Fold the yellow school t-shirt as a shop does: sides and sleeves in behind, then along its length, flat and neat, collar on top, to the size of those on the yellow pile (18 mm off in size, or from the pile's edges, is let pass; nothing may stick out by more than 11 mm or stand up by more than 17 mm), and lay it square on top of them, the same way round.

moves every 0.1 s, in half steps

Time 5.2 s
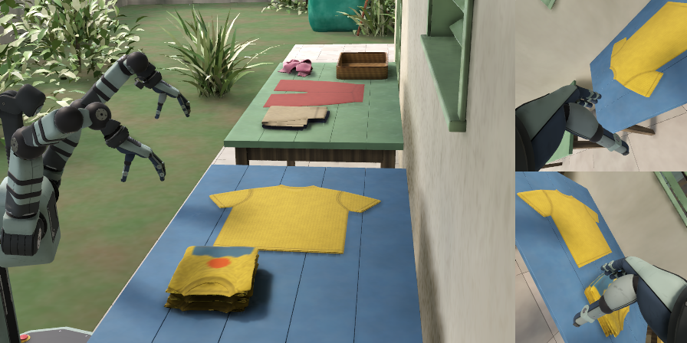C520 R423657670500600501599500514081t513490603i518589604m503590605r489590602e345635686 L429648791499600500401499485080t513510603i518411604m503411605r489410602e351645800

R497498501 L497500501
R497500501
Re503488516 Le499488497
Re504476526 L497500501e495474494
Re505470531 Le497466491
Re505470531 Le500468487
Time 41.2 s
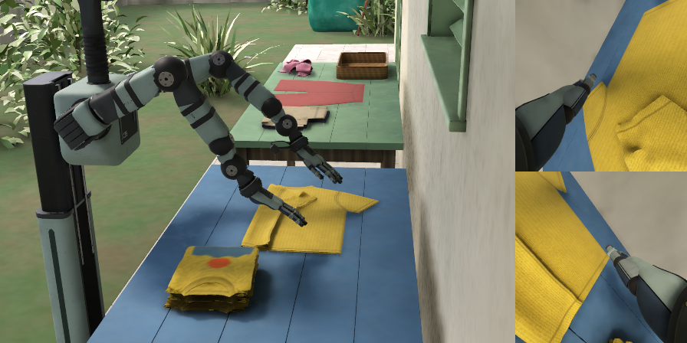C520 R506698675500600500599500484024t547588562i522620581m503628586r485622582e444590676 L540698754500600499414501551025t546413562i522380581m503371586r485378582e468608797

Lt516516510i499508509m500505505r500502502
Lt518540525i497516515m500514512r501509508
Lt500564537i496523518m500528517r503516513
Lt465578534i497523515m500529514r504525516
Lt454563520m500522509r503519511
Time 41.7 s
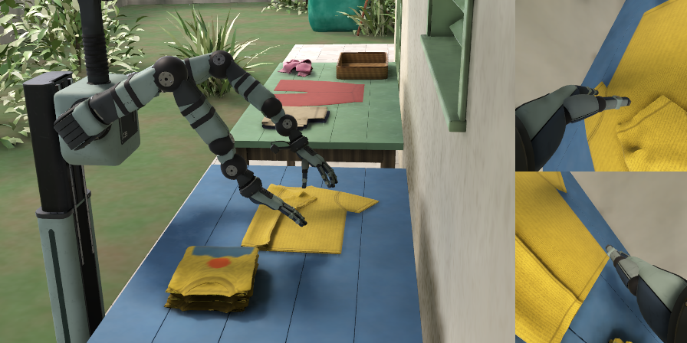C520 R506698675500600500599500484024t547588562i522620581m503628586r485622582e444590676 L540698754500600499414501551059t555470598i519401600m503396602r488393594e468608797

Li499510505m500514503r501513506
Lt481519498r501509504
Lt491508498
Rt503498501i500499502 Lt494504498
Rt516484510i499492509m500495505r501498502
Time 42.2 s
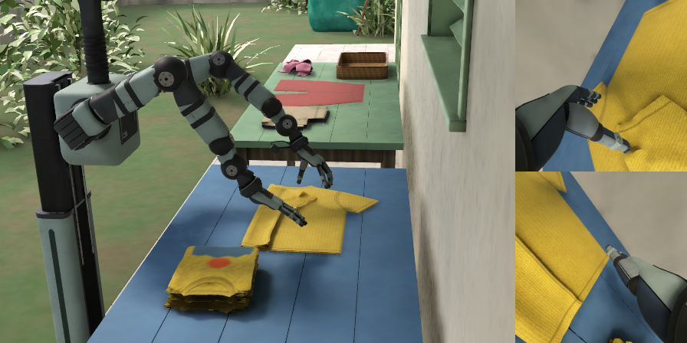C520 R506698675500600500599500484025t548587563i522620582m503628586r485622582e444590676 L540698754500600499414501551080t514510604i518411604m503410605r490410602e468608797

Rt518460525i497485514m500483513r502491508
Rt501436538i496473520m500474516r503485513 Lt499501500
Rt465422535i497479514m500473513r503475516
Rt454436520i498486508m500479508r503482511
Rt460463507i499492504m500485504r502486507
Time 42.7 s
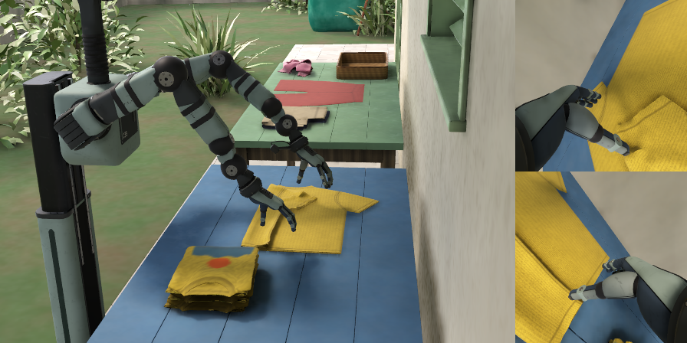C520 R506698675500600500599500484080t529502606i518593603m503596604r489597599e444590676 L540698754500600499414501551080t513511603i518411604m503410605r490410602e468608797

Rt481480498r501491503
Rt493491498r500494502
Rt495495498 B502500500
B510500500
B520500500
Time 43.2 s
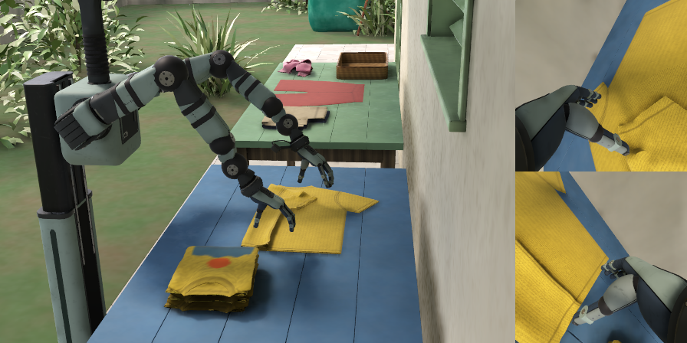C520 R508698675501600500599499484081t514490603i518590604m503590605r489590602e445590676 L541698753501600499414501551080t513511603i518411604m503410605r490410602e470608797

B530500500
Rt499500500 B538500500
B544500500
B546500500
B546500500
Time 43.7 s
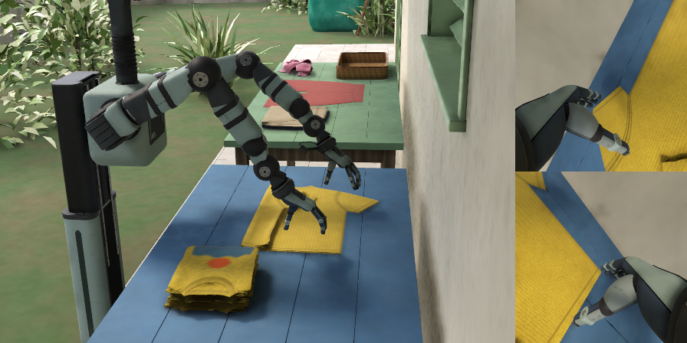C520 R530699671500600500599500484081t513490603i518590604m503590605r489590602e465590672 L564699749500600499414500551080t513511603i518411604m503410605r490410602e490609793

B543500500
B538500500
B530500500
B520500500
B509500500
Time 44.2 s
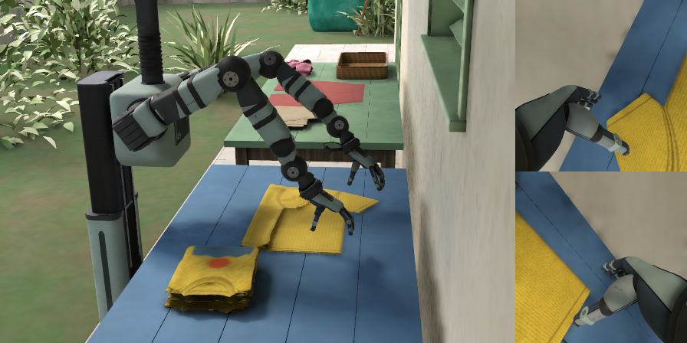C520 R546699669500600500599500484081t513490603i518590604m503590605r489590602e482590669 L580699747500600500414500551080t513511603i518411604m503410605r490410602e507608791

hold
hold
hold
hold
hold
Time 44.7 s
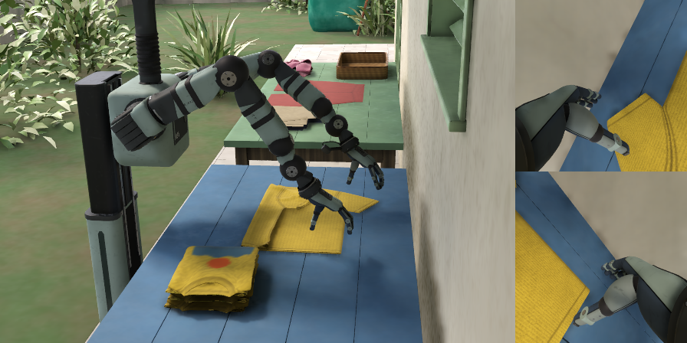C520 R546698669500600500599500484081t513490603i518590604m503590605r489590602e483590669 L579698747500600499414501551080t513511603i518411604m503410605r490410602e508608790

hold
hold
hold
hold
hold
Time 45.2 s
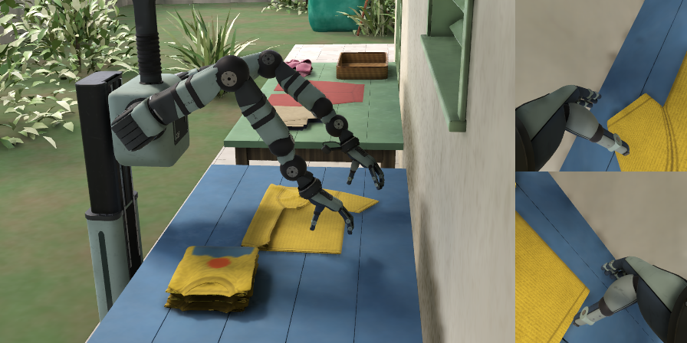C520 R546698669500600500599500484081t513490603i518590604m503590605r489590602e483590669 L579698747500600499414501551080t513511603i518411604m503410605r490410602e508608790

hold
hold
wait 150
R498500499t500505501i500496501m500499500r500498500 L496500499500502500500t500499500i500504501m500501500r500501500
R498504499t500510501i500492501m500496500r500495500 L496502499500504500500t500496501i500507501m500505500r500504500
R498506499t500512501i500490501m500492500r500491500 L496506499501504498500t500492501i500510501m500508500r500507500
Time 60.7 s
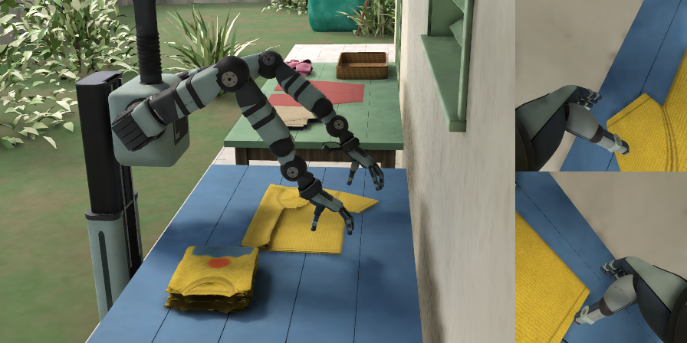C520 R546699669500600500599500484081t513494604i518586605m503588605r489588602e483590669 L579699747500600499415500553080t513509604i518415605m503411605r490412603e508609790

R498508499501500498500t500512501i500489501m500490500r500490500 L498508499499506497500t500490501i500511500m500511500r500510500
R498508499499500497500t500512500i500489500m500489500r500489500 L496510499498506499500t500489500i500511500m500511500r500511500
R498510499499500497500t500512500i500489500m500489500r500489500 L496510499500506500500t499489500i500511500m500511500r500511500
R498510499t500512500i500490500m500488500r500489500 L497510497501508498500t499489500i500511500m500511500r500511500
R496512499501500498500t500506500i500490500m500488500r500489500 L497510497499508497500t500489500i500511500m500511500r499511500
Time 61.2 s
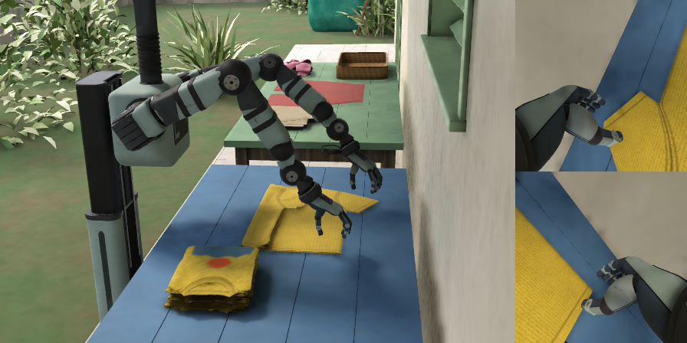C520 R546701668502600500599498484046t513512604i518569605m504572605r489572602e484593669 L579702746501600499418502557052t512494604i518431605m503428605r490428602e508611790

R498514499t500504500i500495500m500488500r500489500 L496512499499506497500t500488500i500505500m500512500r499511500
R498514499t500503500i500495500m500495500r500495500 L496514499499506497500t500496500i500505500m500505500r500505500
R498514499499500497500i500497500m500496500r500496500 L498514499t500497500m500505500r500505500
R498514499t500501500 L498514499500504500500i500501500m500501500
R498514499t501511498i500492499m500495499 L497514497500506500500t501492499i500504499m500503499
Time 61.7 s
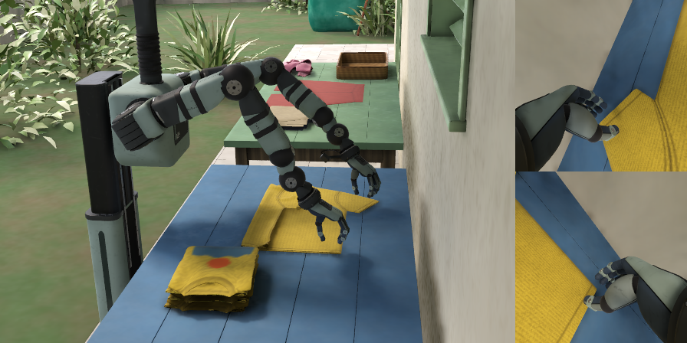C520 R546706668503600499599497484032t513517605i518561606m504562605r489562602e486596669 L579706746502600498421503561033t513485604i518439605m503438605r489438603e509614791

R498514499t500501500i500499500m500499500 L496512499t500499500i500501500m500501500
R498514499 L496512499t500499500
R498512499 L498512499t500501500i500498500
R498512499i500502500 L498512499i500499500
R497510501 L498510499
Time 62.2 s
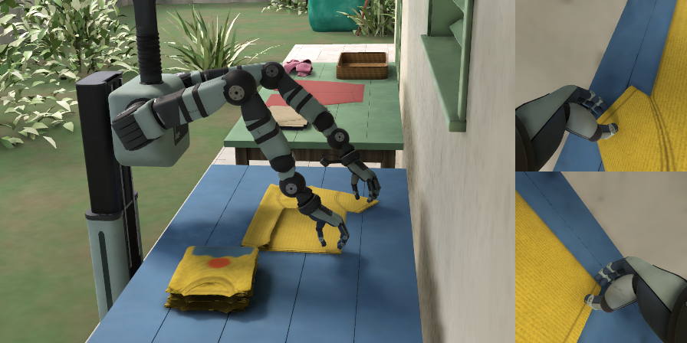C520 R546709668503600499599497484029t513518605i518560605m504560605r489561602e487599669 L579709746502600498422503563030t513482604i518440605m503439605r489439603e509617790

R497508501 L497510501
R498508499 L497508501
R498506499 L496506499
R498504499 L496502499
R498502499 L498500499
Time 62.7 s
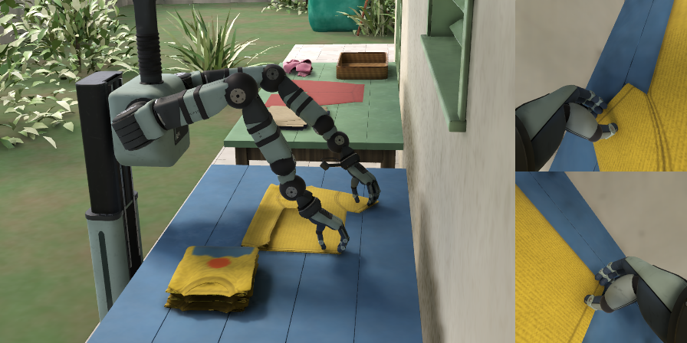C520 R546712668503600499599497484030t513518605i518561605m504560605r489561602e488601669 L579712746502600498422503563030t513482604i518439605m503439605r489439603e510619789

hold
hold
hold
R498502499 L498502499
Rt500501500
L496502499
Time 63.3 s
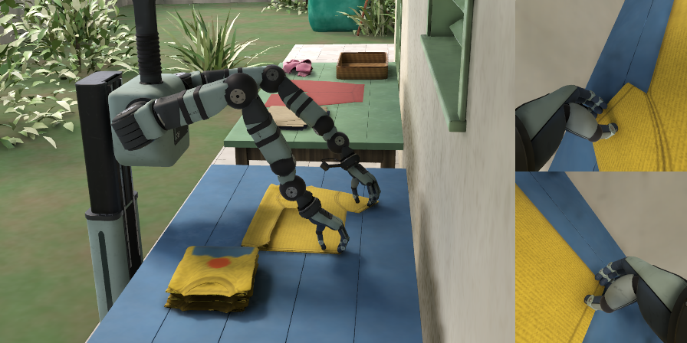C520 R546712668503600499599497484030t513518604i518561605m504560605r489561602e488601669 L579712746502600498422503563030t513482604i518439605m503439605r489439603e510620789

hold
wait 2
R496502501t500504500i500496500m500496500r500497500 L495500503t500498500i500503500m500503500r500504500
R492502500t500505500i500495500m500495500r500495500 L492502504t500496500i500504500m500505500r500506500
R491502501t500505500i500495500m500495500 L492502506i500504500
R492502500t500505500i500495500m500495500r500495500 L494502506t500497500i500504500m500505500r500506500
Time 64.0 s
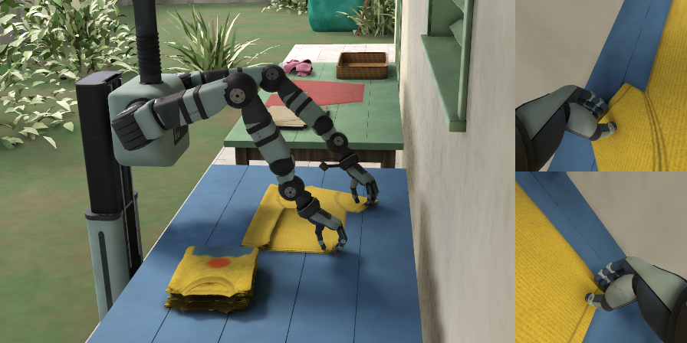C520 R545712668503600499599497484022t513522604i518556605m504556605r489557602e488601669 L578712746502600498422503563023t513478604i518443605m503443605r489444603e510619790

R492502500t500504500i500495500m500495500r500495500 L494502505t500498501i500505500m500505500r500506500
R492502500t500504500i500495500m500495500 L494502505t500498501m500505500r500506500
R494502500t500504500i500494500m500494500r500495500 L492502506t500497501i500505500m500505500r500506499
R493502502t499504500i500494500m500494500r500495500 L492502506t500496500i500505500m500505500r500506499
R493502502t499504500i500494500m500494500r500495500 L492502506t500496500i500505500m500505500r500506500
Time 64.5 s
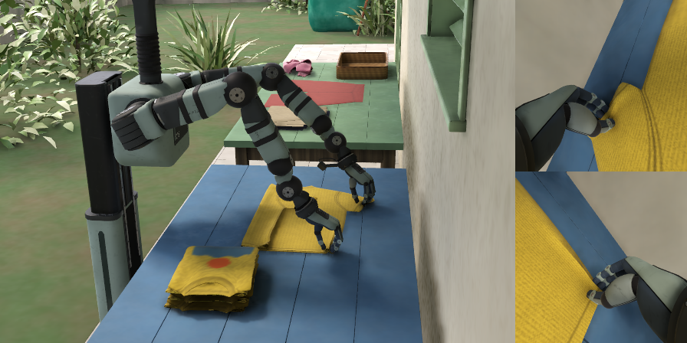C520 R544712668503600499599497484009t513527605i518549606m504548606r489551602e488600669 L577712747503600498422503563010t513473604i518449605m503450605r489453602e509619791

R494502500t500505500i500494500m500494500r500495500 Lt500496500i500505500m500505500r500505500
R494502500t500505500i500494500m500494500r500495500 Lt500496500i500505500m500505500r500505500
Rt500505500i500493499m500494500r500495500 Lt500496500i500506500m500505500r500506500
Rt500506500i500493498m500494499r500495500 Lt500495500i500506500m500506500
Rt500504499i499496499m500497499r500494500 Lt500494500i500507499m500506500
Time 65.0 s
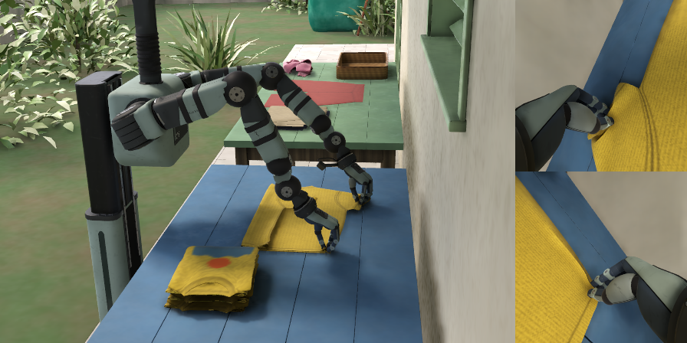C520 R543711669503600499599496484001t513529606i518543606m503542607r489543602e487600669 L576712748503600498422503563001t513470605i518455606m503456606r489461603e509618791

Rt501517494i498489496m500494496r500495500 Lt500493499i500507498m500506499
Rt503529487i497482492m501490494 Lt500494499i500504499m500502499
Rt505536481i497478489m501487493 Lt501483494i499511496m501506497
Rt505536481 Lt503471487i497517492m501509495
Lt505464480i496521489m501512493
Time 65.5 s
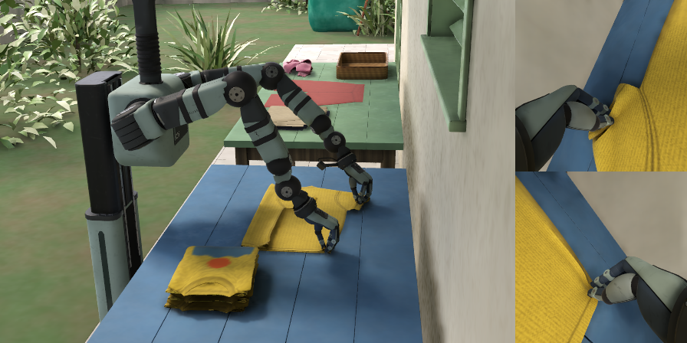C520 R543711669503600499599496484000t513530606i518542605m504542607r489538602e487600669 L576712748503600498422503563000t513468606i519459605m503460606r489462602e509618791

hold
hold
hold
Li496521489
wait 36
Lt505467482
hold
hold
hold
hold
hold
hold
hold
hold
hold
hold
hold
hold
hold
hold
hold
hold
hold
hold
hold
hold
hold
hold
hold
hold
hold
hold
hold
hold
hold
Le498520518
L497504501500500500500e497528530
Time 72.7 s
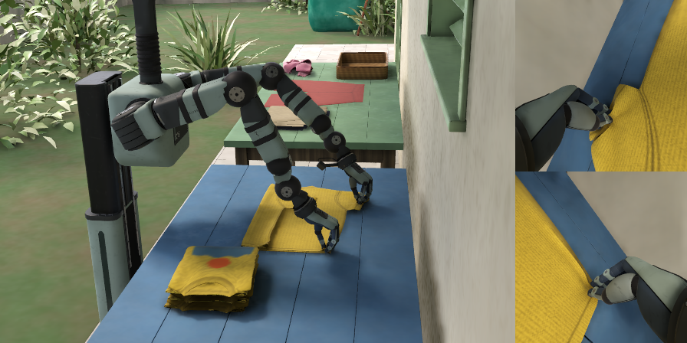C520 R543711669503600499599496484000t513530605i518542606m504542607r489538602e487600669 L576712747503600498422503563000t512466605i519458605m504460605r489462602e509619793

Le497532530
R498504499 Le498534527
Re503508499 Le496538526
Le496538520
Le495536515
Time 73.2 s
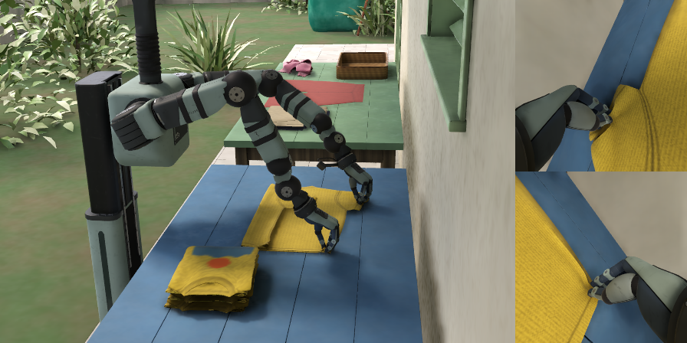C520 R543711669503600499599497484000t513530605i518542606m504542607r489538602e487600669 L576712747503600498422504563000t512466605i519458605m504460605r489462602e508627801

Le493538515
Le491538514
Le493542510
Le491540508
Le490540505
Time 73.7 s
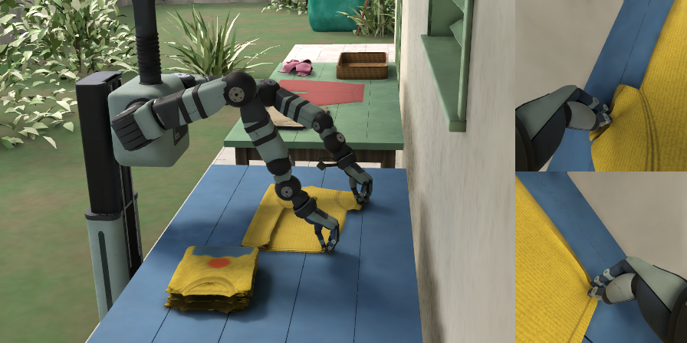C520 R543711669503600499599497484000t513530605i518542606m504542607r489538602e487600669 L576712747503600498422504563000t512466605i519458605m504460605r489462602e506636805

Le491540501
Le492540498
Le490538497
Le491538495
Le490538493
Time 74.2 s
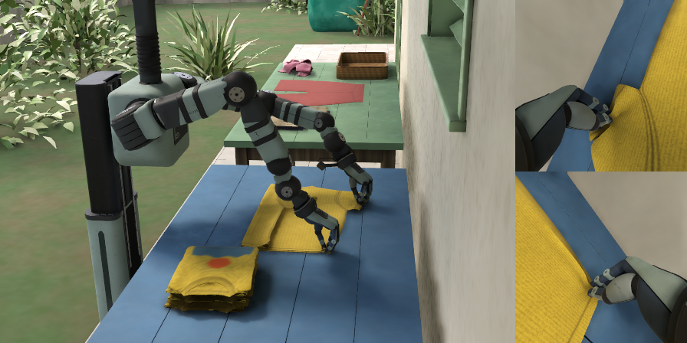C520 R543711669503600499599497484000t513530605i518542606m504542607r489538602e487600669 L576712747503600498422504563000t512466605i519458605m504460605r489462602e504645805

Le491538489
R496502499 L497498503503498499500e492530493
R494496500501500498500 L492486504503498497500e494514505
R494490500499500496500 L489474503501496496500
R491486501500500494500 L482468503501494496500
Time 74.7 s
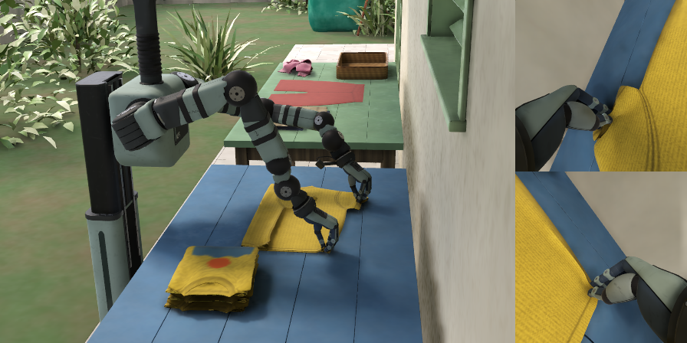C520 R543711669504600499599496484000t513530605i518542606m504542607r489538602e487599669 L575711748504600499422504562000t512466605i519458605m504460605r489462602e502651807

R489486501500500494500 L478464504500490494500
R487486500499500491500 L475462505498488493500
R487486500499500489500 L474462504498488493500
R487484502499500489500 L469460505498486493500
R487484500497500489500 L467460506496486492500e485504527
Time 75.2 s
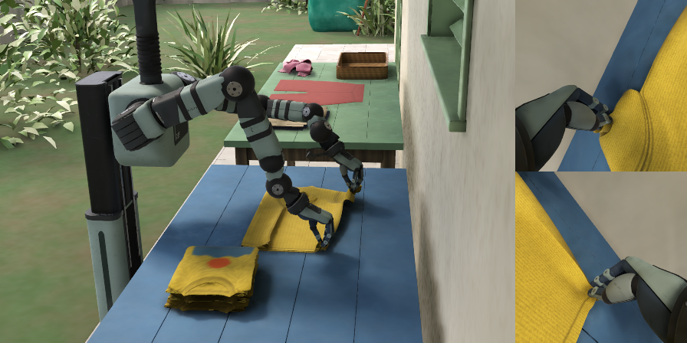C520 R540707669512599498598487485000t513530605i518542606m504542607r489538602e486596669 L569700749510599499416509553000t512466605i519458605m504460605r489462602e499649815

R485486502498500487500 L463462505495484490500
R482488503498500487500 L460466506495482490500
R481488500498500485500 L458466508495480490500
R481488500497500484500 L456470507495480490500
R481490500497502484500 L454474506495480490500
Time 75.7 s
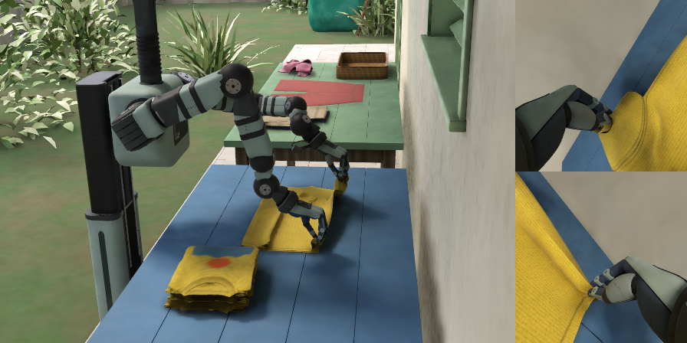C520 R537704669525597496596475485000t513530605i518542606m504543607r489538602e485595670 L560691751520598497410520538000t512465605i519458605m504460605r489462602e494650823

R480492502497502482500 L454478506493478487500e485510514
R479496502497500482500 L453486508493478487500e484514510
R479498502497500482500 L451494508493478489500e487516507
R479500502497500482500 L451498508491478489500e488518505
R480500502499500483500 L452502506491478489500e489522501
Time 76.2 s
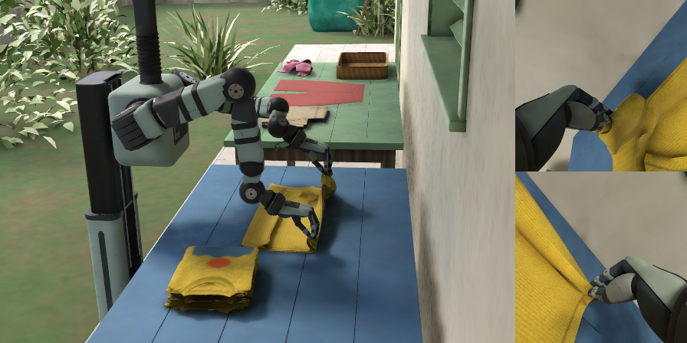C520 R533702670538592494591461486000t513530605i519542606m504543607r489538602e487598669 L549688753530595495407531520000t512465605i519458605m504460605r489462602e490653826

R479504502499500483500 L452508506491480489500e485526500
R480504502497500482500 L454514506491480489500e486520504
R480508502497500484500 L454520506490480491500e491504508
R482508503497500484500 L456522505490482491500e505484506
R482508503498500485500 L460526506490482491500e516478497
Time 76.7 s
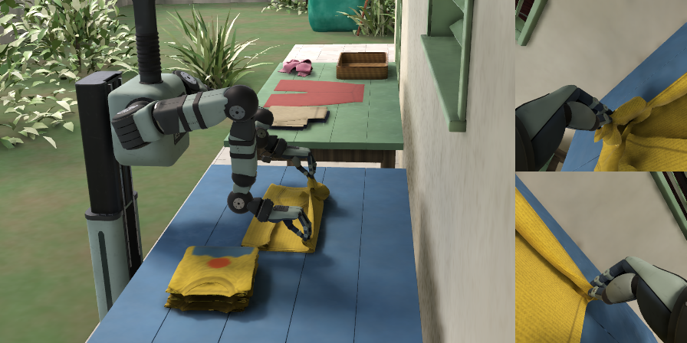C520 R528703671553584491583446487000t513531605i519543606m504543607r489538602e488608659 L537692755541591493409541498000t512465605i519458605m504460605r489462602e488655827

R483510501498500487500 L464532508490484491500e517490486
R485510502498500487500 L465534506492486491500e512502481
R485512502498500487500 L467534504492486493500
R487510502499500489500 L472532504492488493500
R487510502499500491500 L475532505494490494500
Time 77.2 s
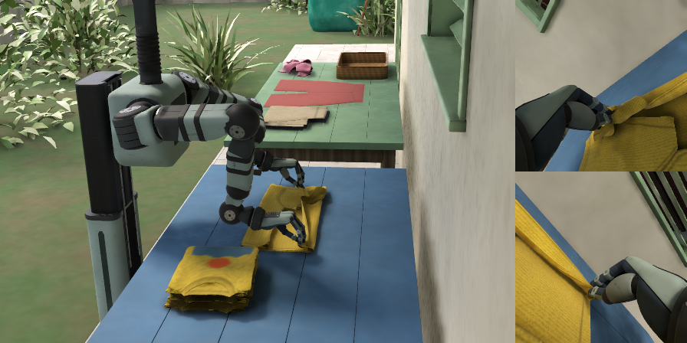C520 R525706671562578490577437488000t513531605i519543606m504543607r489538602e489618656 L529701757549587492414547482000t512465605i519458605m504460605r489462602e490656823

R491508501499500491500 L480530504495490496500
R491508501500500494500 L482528503497492497500
R493508502499500496500 L485524502497494497500
R496506501 L489516501
L494508500
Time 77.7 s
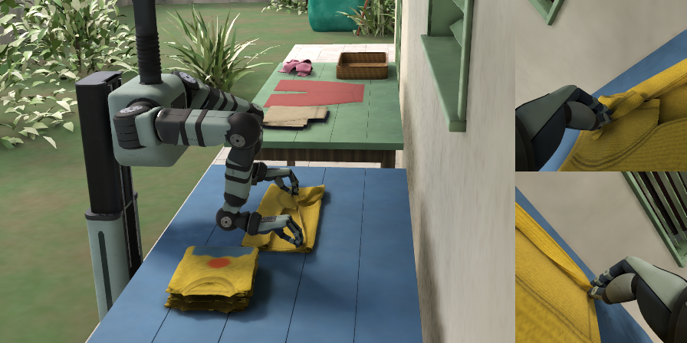C520 R524708672566574489574433489000t513531605i519543606m504543607r489538602e489623656 L525707757552585492416549475000t512465605i519458605m504460605r489462602e491659820

hold
hold
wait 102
L498496499
L496494499501502503500
R496500499 L494494500503504503500
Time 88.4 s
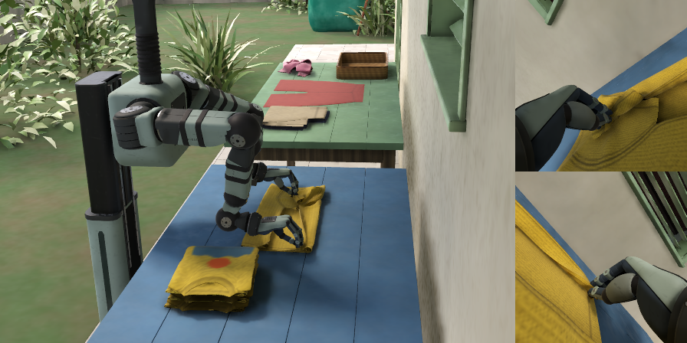C520 R524708672566575489574433489000t513531605i519543606m504543607r489538602e489623656 L525707757552585492416549476000t511464604i519459605m504459606r489462602e491659820

R494500500 L492492500503506505500
L490492499505506506500
R496498501 L490492499505506506500
R496498501 L488496498505506506500
R496500501 L486496498505506506500
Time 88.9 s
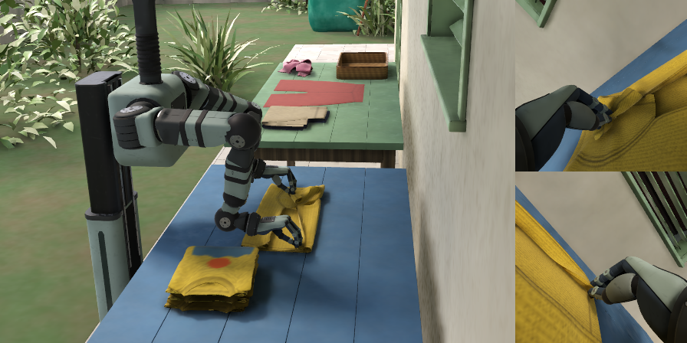C520 R523708672566574489574433489000t513531605i519543606m504543607r489538602e489624655 L522706757547588492412545482000t511464604i519459605m504459606r489462602e489658823

R496500501 L485498500505506506500
R496498501 L485498500505506506500
R496498501 L488498498503504505500
R496500499 L490498499503504505500
R496500499 L492498500
